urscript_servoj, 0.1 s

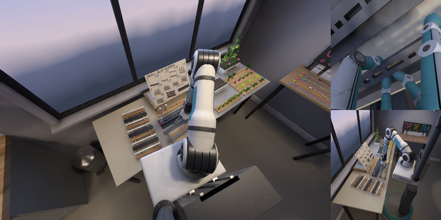R joints 31 57 115 2 8 136, 415 -211 58, 0 0 -100, -98 -19 0, 26, tips 0 -22 146, 95 -31 143, 12 17 146, -11 17 146, -95 -31 143. Torso joints 861. Base. Camera 7 156 1015, 50 -22 -83, -41 -91 0
servoj([0.5405, 1.0017, 2.0039, 0.0286, 0.1358, 2.3817])
rq_move(214)
set_thumb([0.000, -0.022, 0.146])
set_index([0.095, -0.031, 0.143])
set_middle([0.012, 0.017, 0.146])
set_ring([-0.011, 0.017, 0.146])
set_little([-0.095, -0.031, 0.143])
set_torso([0.861])
set_base([0.000, 0.000, 0.0000])

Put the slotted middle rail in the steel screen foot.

servoj([0.5370, 0.9776, 2.0130, 0.0210, 0.1521, 2.3056])
rq_move(237)
set_thumb([0.000, -0.007, 0.138])
set_index([0.099, -0.032, 0.140])
set_middle([0.007, 0.007, 0.141])
set_ring([-0.006, 0.005, 0.140])
set_little([-0.100, -0.033, 0.140])
